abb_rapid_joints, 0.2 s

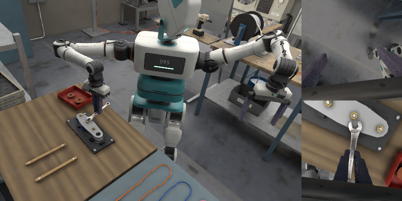R joints 73 82 -68 138 -88 95 80, 296 -308 68, 0 0 -100, -40 -91 0, 13. L joints -11 125 18 96 125 -91 15, 398 429 242, 0 0 -100, 0 -100 0, 128. Torso joints 365. Base. Camera 1155 -7 845, -79 -3 -61, -11 99 9
T_ROB_R: MoveAbsJ [73.2,82.0,-68.1,138.3,-87.7,94.9,79.8], vmax, fine, tool0;
T_ROB_R: g_MoveTo 12.9;
T_ROB_L: MoveAbsJ [-11.3,125.1,18.4,95.7,124.5,-90.6,15.2], vmax, fine, tool0;
T_ROB_L: g_MoveTo 128.0;
Set_torso [364.9];
Set_base [0.0,0.0,0.0];

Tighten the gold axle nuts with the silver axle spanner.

T_ROB_R: MoveAbsJ [73.3,81.8,-68.0,138.1,-87.7,95.1,79.9], vmax, fine, tool0;
T_ROB_R: g_MoveTo 0.0;
Set_base [0.0,0.1,0.0];
